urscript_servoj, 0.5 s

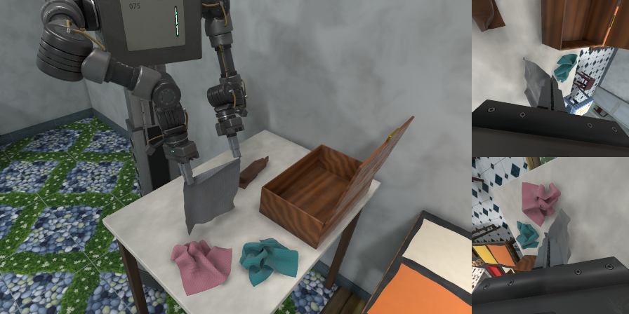R joints 89 13 -117 97 -56 -22 67, 556 -83 233, 33 9 -94, -91 -24 -34, 3. L joints 13 9 -29 117 -26 -96 -31, 501 121 232, 55 0 -84, 84 4 55, 2. Torso joints 948. Base. Camera 1234 -351 822, -69 44 -57, 52 85 4
servoj([1.5507, 0.2185, -2.0362, 1.6850, -0.9700, -0.3893, 1.1621]) # right
rq_move(249) # right
servoj([0.2297, 0.1511, -0.5085, 2.0442, -0.4586, -1.6783, -0.5445]) # left
rq_move(250) # left
set_torso([0.948])
set_base([0.000, 0.000, 0.0000])

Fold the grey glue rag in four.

servoj([1.4736, 0.2317, -2.0637, 1.7387, -0.9648, -0.4593, 1.1909]) # right
rq_move(255) # right
servoj([0.1593, 0.1711, -0.5676, 2.0367, -0.4461, -1.6668, -0.4572]) # left
rq_move(245) # left
set_base([0.000, 0.000, 0.0002])
